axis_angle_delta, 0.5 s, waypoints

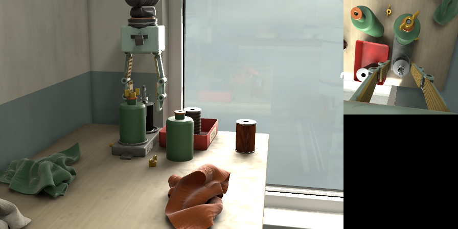R 437 775 120, -1 -1 -100, 1 100 -1, 80. Base. Camera -934 375 436, 95 22 -24, 22 -98 0

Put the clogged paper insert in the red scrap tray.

position: 0.0 0.0 -0.7; rotation: 0.78 -0.62 -0.03 0.8; gripper: 5.3
base: 0.0 0.0 0.0
